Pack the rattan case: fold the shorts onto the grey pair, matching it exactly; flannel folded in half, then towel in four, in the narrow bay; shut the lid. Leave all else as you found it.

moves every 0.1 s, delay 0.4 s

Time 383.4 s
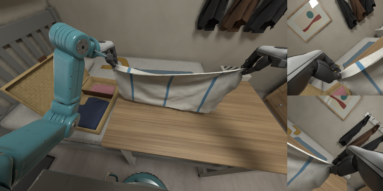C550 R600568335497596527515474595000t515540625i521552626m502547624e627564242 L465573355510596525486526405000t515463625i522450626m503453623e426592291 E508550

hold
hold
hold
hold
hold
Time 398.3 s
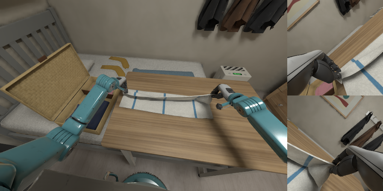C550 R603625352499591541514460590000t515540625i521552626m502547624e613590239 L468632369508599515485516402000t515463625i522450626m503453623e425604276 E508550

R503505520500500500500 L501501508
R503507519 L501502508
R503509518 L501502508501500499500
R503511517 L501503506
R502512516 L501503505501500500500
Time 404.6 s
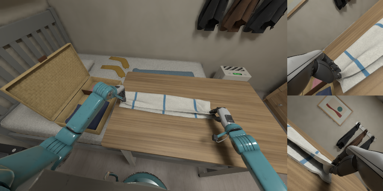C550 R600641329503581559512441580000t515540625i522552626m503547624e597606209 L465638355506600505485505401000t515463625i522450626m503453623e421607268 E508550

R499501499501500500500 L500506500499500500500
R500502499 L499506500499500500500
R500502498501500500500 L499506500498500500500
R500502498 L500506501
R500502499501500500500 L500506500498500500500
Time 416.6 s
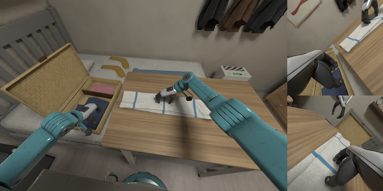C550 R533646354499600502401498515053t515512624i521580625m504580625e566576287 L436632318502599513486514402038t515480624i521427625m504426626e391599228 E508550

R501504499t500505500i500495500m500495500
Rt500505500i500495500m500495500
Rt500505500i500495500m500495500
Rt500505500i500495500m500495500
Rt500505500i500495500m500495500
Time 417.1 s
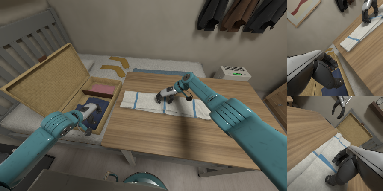C550 R533646354499600502401498515045t515515624i521575625m504574625e566575287 L436632318502599513486514402038t515480624i521427625m504426626e391599228 E508550

Rt500506500i500494500m500495500
Ri500494500m500495500
Rt501506500i500494500m500495500
Rt501506500i500494500m500495500
Rt501507500i500493500m500495500
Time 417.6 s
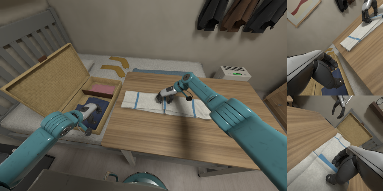C550 R533646354499600502401499515036t515518625i521568626m504568625e566575287 L436632318502599513486514402038t515480624i521427625m504426626e391599228 E508550

Rt500507500i500493500m500495500
Rt500508499i500492499m500495499
Rt500504499i500491499m500494500
Ri500491499
R502504498i500497499m500495500
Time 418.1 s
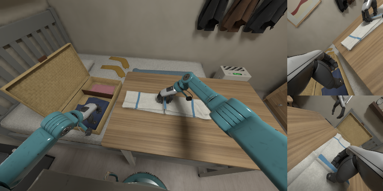C550 R533645354499600502401499515024t515522625i521561626m504562626e566575287 L436632318502599513486514402038t515480624i521427625m504426626e391599228 E508550

Ri499499498m500494499
Rm500494499
R502505499m500494500
Rm500494499
Rt502517497i499490497m500495497
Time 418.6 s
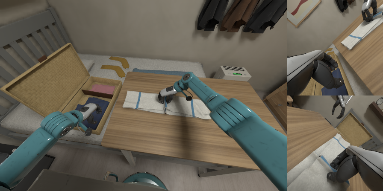C550 R533645354499600502401498515017t515524625i522554627m504556626e566576286 L436632318502599513486514402038t515480624i521427625m504426626e391599228 E508550

Rt503531491i499481493m501491494
Rt505541483i498475488m501487492
Rt505539483
Ri497479489m500488494
Rm498488494
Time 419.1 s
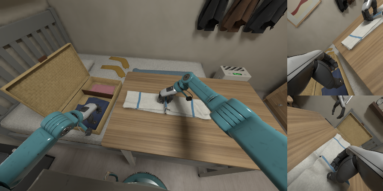C550 R533645354499600502401498514014t514524625i521554625m504552626e566576287 L436632318502599513486514402038t515480624i521427625m504426626e391599228 E508550

Rt506538483i497478488m499487493
Ri497477488m501486493
hold
Rt507539482i497477488m500485493
Rt507540482
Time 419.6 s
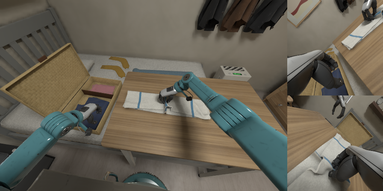C550 R533646354499600502401499515005t513530624i521549624m504550625e566576287 L436632318502599513486514402038t515480624i521427625m504426626e391599228 E508550

Ri497477487m501485492
Rt507542481
R502503499i497477487
R502500499
R502496499
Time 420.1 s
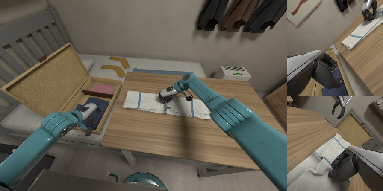C550 R533646354499600502401499515004t513529624i521547624m505549626e566576287 L436632318502599513486514402038t515480624i521427625m504426626e391599228 E508550

R501491499
R501485499
R500482498t507543481
R501481498501501500500
R500480499
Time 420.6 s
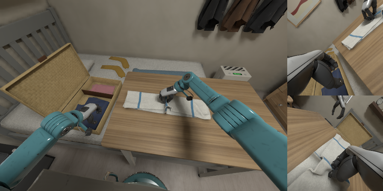C550 R533644353499600502401499515004t513528625i521546624m503548626e568576286 L436632318502599513486514402038t515480624i521427625m504426626e391599228 E508550

R500480499
R500480499501500499500
R500480499
R500480498
R500481498501500500500
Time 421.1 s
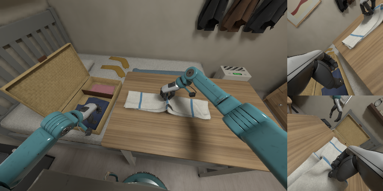C550 R533635353499600503401499516004t512529625i521547624m503549626e576577283 L436632318502599513486514402038t515480624i521427625m504426626e391599228 E508550

R500483499
R500486499
R500490499500500499500
R500494499
hold
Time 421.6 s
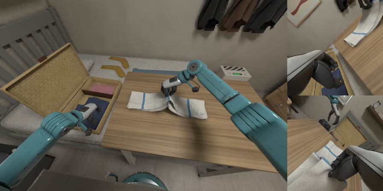C550 R534625352501600505401500516004t512529625i521547624m503549626e581576283 L436632318502599513486514402038t515480624i521427625m504426626e391599228 E508550

hold
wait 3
R500499500
R500495500501500500500
R500491500
R500485500
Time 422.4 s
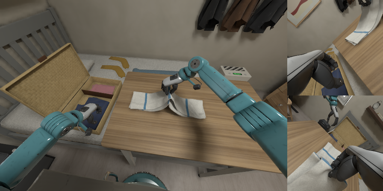C550 R534621351501600505401501516004t512529625i521547624m503549626e583575283 L436632318502599513486514402038t515480624i521427625m504426626e391599228 E508550

R500480500
R500476499501501500500e509490501
R500474498
R500472497501501500500
R500471497501501500500
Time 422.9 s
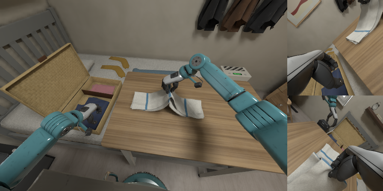C550 R534616352501600506401500516004t512529625i521547624m503549626e584574283 L436632318502599513486514402038t515480624i521427625m504426626e391599228 E508550

R500471497
R500472497501501501500
R501472497502502501500
R502472496
R503472495501503500500
